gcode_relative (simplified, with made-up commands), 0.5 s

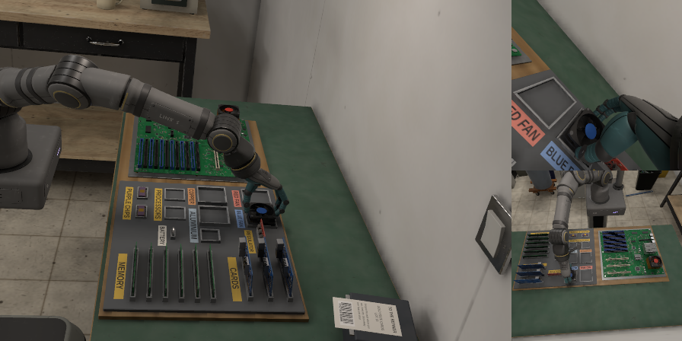R 661 -194 45, 0 -1 -100, 100 1 0, 53, tips 14 6 105, 20 72 105, 6 72 105. Base. Camera 410 -1322 798, 17 85 -49, 98 -12 13

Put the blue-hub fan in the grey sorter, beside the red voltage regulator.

G91 G1 X-0.4 Y0.0 Z-8.1 A0.0 B0.0 C0.0 S38.2
M100 (thumb) -1.3 -4.1 0.7
M100 (index) -0.4 2.3 0.6
M100 (middle) 0.3 1.7 0.1
